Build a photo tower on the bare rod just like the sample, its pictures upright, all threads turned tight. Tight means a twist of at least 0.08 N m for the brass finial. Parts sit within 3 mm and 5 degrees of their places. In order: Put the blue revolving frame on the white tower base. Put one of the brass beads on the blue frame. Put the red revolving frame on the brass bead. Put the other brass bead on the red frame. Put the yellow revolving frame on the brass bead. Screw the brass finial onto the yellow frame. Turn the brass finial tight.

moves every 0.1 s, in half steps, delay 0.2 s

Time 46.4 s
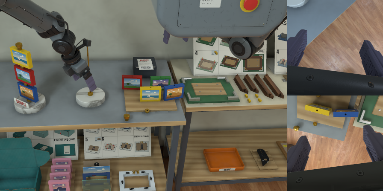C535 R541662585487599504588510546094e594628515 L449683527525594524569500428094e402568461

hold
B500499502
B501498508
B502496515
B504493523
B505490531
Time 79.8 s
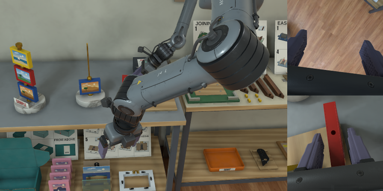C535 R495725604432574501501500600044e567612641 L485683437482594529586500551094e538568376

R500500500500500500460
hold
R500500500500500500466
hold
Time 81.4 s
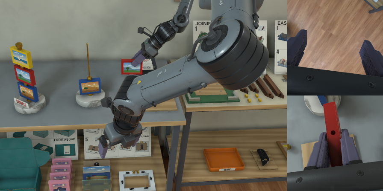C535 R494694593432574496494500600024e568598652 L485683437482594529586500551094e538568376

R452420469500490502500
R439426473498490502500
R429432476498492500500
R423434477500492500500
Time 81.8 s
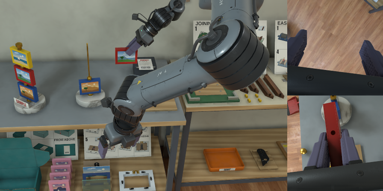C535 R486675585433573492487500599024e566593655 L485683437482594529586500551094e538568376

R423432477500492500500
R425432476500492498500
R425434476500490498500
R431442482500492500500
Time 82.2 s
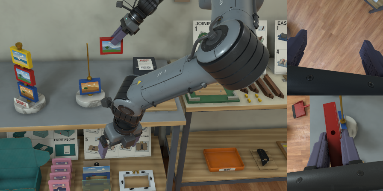C535 R470661580433573488482500598024e558590656 L485683437482594529586500551094e538568376

R444450484500494500500
R460464486500494500500
R473478491
R487490495
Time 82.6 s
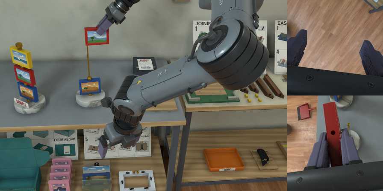C535 R456648576434573484476500597024e546590654 L485683437482594529586500551094e538568376

hold
hold
hold
R496502504
R491502509
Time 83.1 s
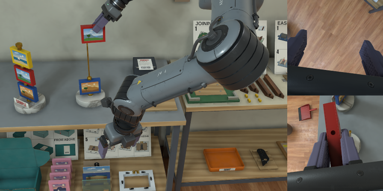C535 R453646575434573483475500597024e543590652 L485683437482594529586500551094e538568376

R483504514
R476506521
R474508521
R474510521
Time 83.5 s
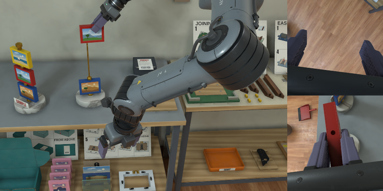C535 R451647577434573483475500597024e542590652 L485683437482594529586500551094e538568376

R482512516
R489512511
R496514504
R498514500
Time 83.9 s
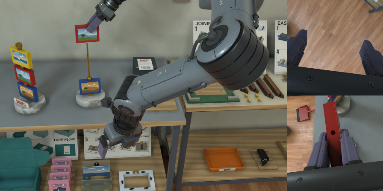C535 R446649581434573483475500597024e542590652 L485683437482594529586500551094e538568376

R500512500
R500510500
R500506500
R500502500
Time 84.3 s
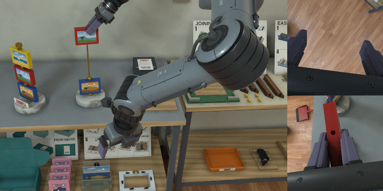C535 R445652582434573483475500597024e542591652 L485683437482594529586500551094e538568376

hold
hold
R500506500
R500514500
R500526500
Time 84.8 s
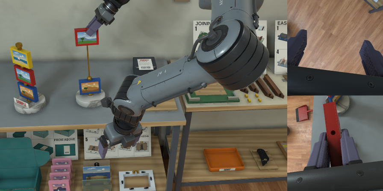C535 R445653582434573483475500597024e542591652 L485683437482594529586500551094e538568376

R500538500
R500552500e499514490
R500564500
R500572500
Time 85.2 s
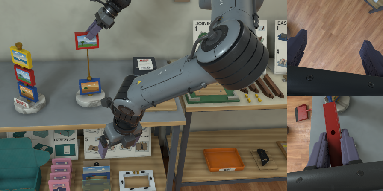C535 R445659582434573483475500597024e543593651 L485683437482594529586500551094e538568376

R502578500
R502576500
R502576500
R500570500502500500500
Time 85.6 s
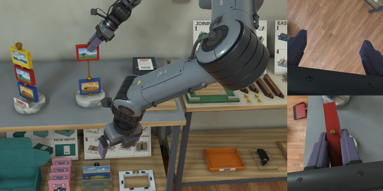C535 R445674582434573483475500597024e543599647 L485683437482594529586500551094e538568376

R500560500
R500546500
R500532502
R500518500
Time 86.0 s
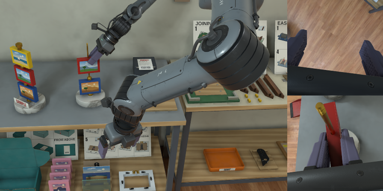C535 R445690581434574483475499597024e542605642 L485683437482594529586500551094e538568376

R500508500
R500504500
hold
hold
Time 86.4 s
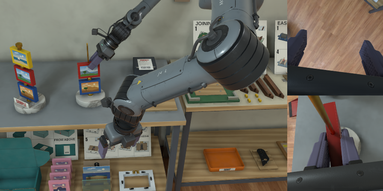C535 R445695582434573484475499597024e541607640 L485683437482594529586500551094e538568376

R502502500500500498533
hold
R500502500500500500500
hold
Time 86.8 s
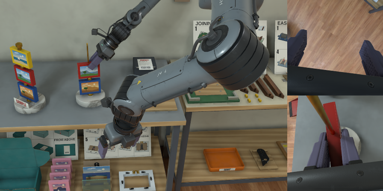C535 R445695582435574483475500597024e541607640 L485683437482594529586500551094e538568376

hold
hold
hold
hold
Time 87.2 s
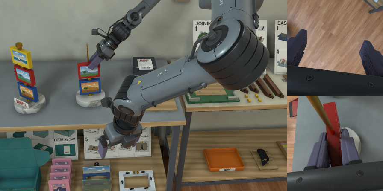C535 R445695582434574483475500597024e541607640 L485683437482594529586500551094e538568376

R500498500
hold
R504496502
R508490501
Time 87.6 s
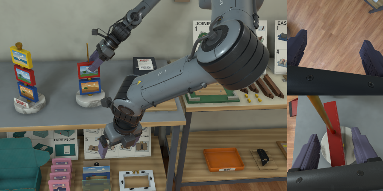C535 R445695582434574483475500597057e541607640 L485683437482594529586500551094e538568376

R519480504
R529468509
R538460512500498500500
R546458511500494500500
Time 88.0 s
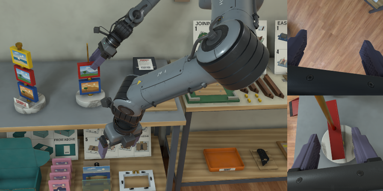C535 R449692582434574483475500597057e543606642 L485683436482594529586500551094e538568376

R549472508500486500500
R549494506500476500500
R547520503500464500500
R546542501502452500500
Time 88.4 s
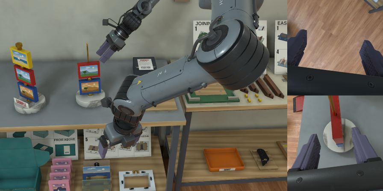C535 R459685585436574479468499595057e550599649 L485683437482594530586500551094e538568376

R548554500502444498500
R548558500500442498500
R548560500500442500500
R550560500502442500500
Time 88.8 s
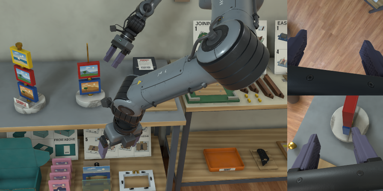C535 R469694585449575458435499576057e552595652 L485683437482594529586500551094e538568376

R553558502502442498500
R553554504502442498500
R559546505502442498500
R567534508502444498500
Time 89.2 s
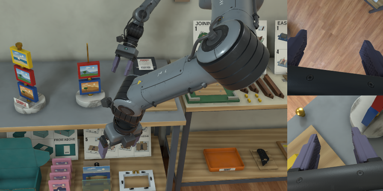C535 R481707585472575440409498541057e547597649 L485683437482594529586500551094e538568376

R572524512502444500500
R574514510502446500500e455482491
R572508510502448498500e439468491
R564508511502454498500e430462486
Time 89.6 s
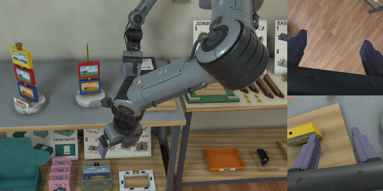C535 R496714587500576435400498499057e539598646 L485683437482594529586500551094e538568376

R556506512502462498500e435466481
R539504510502472500500e454476483
R525502507502482500500e473488489
Re487496495
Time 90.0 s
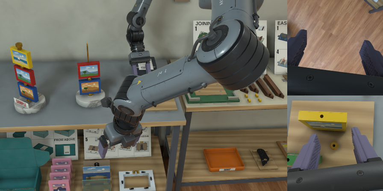C535 R509715590521577439406499467057e525591643 L485683437482594529586500551094e538568376

hold
hold
R500502500500500500477
R500506500
R502508498
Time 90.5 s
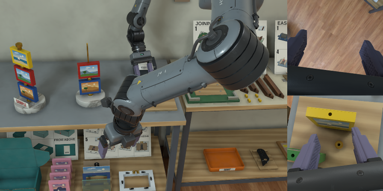C535 R511716590524577441408500462057e522589642 L485683437482594529586500551094e538568376

R502510496
R502514496
R502518496500500498500
R502518498
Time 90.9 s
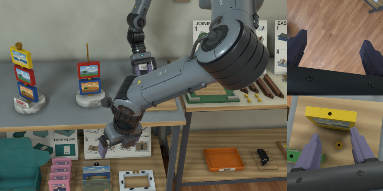C535 R511717590524577441408500462044e522590641 L485683437482594529586500551094e538568376

R500520496
R502528498
R502536498
R500542498
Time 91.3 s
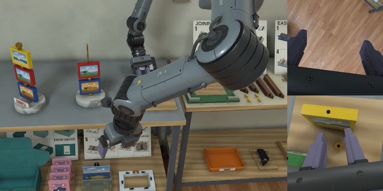C535 R511721589525577441408500462034e521594638 L485683437482594529586500551094e538568376

R500546500
R500542500
R500534500
R500522500
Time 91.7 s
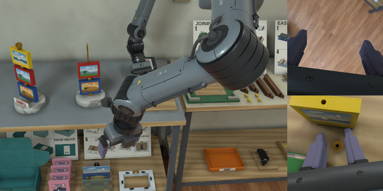C535 R511730589525576441408501462034e521602631 L485683437482594529586500551094e538568376

R500512502
hold
hold
hold
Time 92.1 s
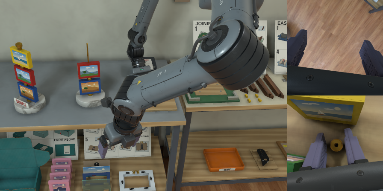C535 R512736589525576441408500462034e522607627 L485683437482594529586500551094e538568376

R502500500500500500467
hold
hold
hold
hold
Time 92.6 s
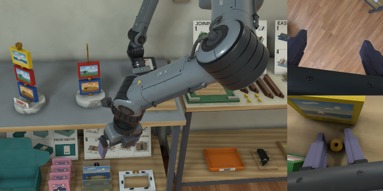C535 R512736589525577441408500462025e522607627 L485683437482594529586500551094e538568376

hold
hold
R498492500
R496480500500502500500
R488464499500508500500
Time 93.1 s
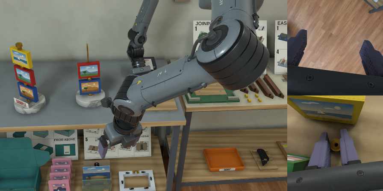C535 R512736589525577441408500462021e522607627 L485683437482594529586500551094e538568376

R479448496500516500500
R463434494498526500500
R447426492498536500500
R435422491500544500500
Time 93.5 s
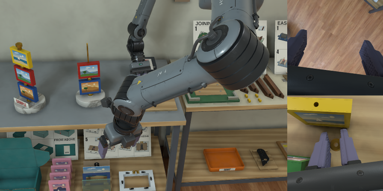C535 R508726588519577439404500470021e522600634 L485683437482594529586500551094e538568376

R428422490500548500500
R424420491498552500500
R427420492498552500500
R427422494500552500500
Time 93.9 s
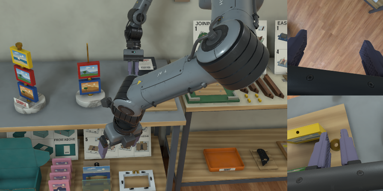C535 R494709586498577436400500504021e529589646 L485683437482594530586500551094e538568376

R425422495500552500500
R427422492498550502500
R427422494500550502500
R429422496500552500500
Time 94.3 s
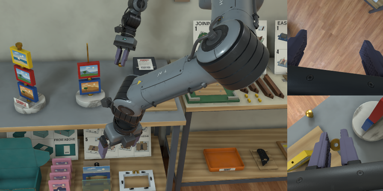C535 R477692585473577442410500543021e537582654 L485683437482594529586500551094e538568376

R427420496500552500500
R427422496500552502500
R431424498500550500500
R439430499500546500500e475484495
